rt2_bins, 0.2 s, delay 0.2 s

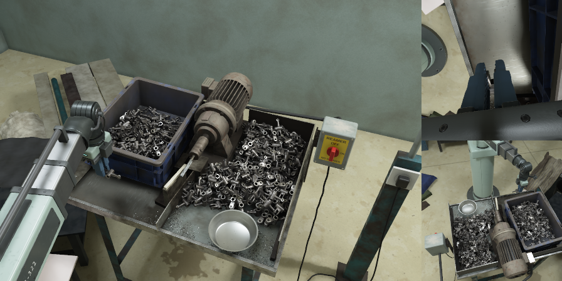R 667 167 128, 0 0 -100, 100 0 0, 13. Camera 54 -444 965, 69 28 -67, 38 -93 0

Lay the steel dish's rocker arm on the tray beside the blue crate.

0 128 128 99 128 128 128 255
